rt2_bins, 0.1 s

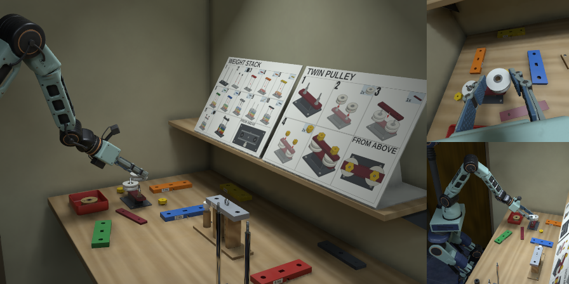R 623 -7 137, 78 -10 -61, -12 -99 1, 57. Camera -325 -1220 628, 72 65 -25, 67 -74 0

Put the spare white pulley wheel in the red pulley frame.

0 130 131 124 128 128 134 170
